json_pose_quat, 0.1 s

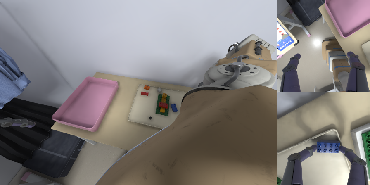R 47 -733 769, -2 0 -100, -99 -10 2, 60, tips 0 -26 146, 0 50 146. L 400 195 1089, 0 0 -100, 0 -100 0, 126, tips 0 75 146, 0 -74 147. Base. Head -45 51. Camera 72 -55 1389, 44 -44 -78, -71 -71 0
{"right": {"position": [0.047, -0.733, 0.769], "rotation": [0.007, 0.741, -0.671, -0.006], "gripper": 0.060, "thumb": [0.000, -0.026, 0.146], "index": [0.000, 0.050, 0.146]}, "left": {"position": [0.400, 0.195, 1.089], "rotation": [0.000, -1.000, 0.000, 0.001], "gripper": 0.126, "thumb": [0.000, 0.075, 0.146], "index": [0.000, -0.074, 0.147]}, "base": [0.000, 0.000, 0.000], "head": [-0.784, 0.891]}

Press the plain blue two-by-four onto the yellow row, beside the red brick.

{"right": {"position": [0.041, -0.733, 0.770], "rotation": [0.000, 0.742, -0.670, 0.000], "gripper": 0.042, "thumb": [0.000, 0.001, 0.134], "index": [0.000, 0.002, 0.135]}, "left": {"position": [0.400, 0.194, 1.090]}}
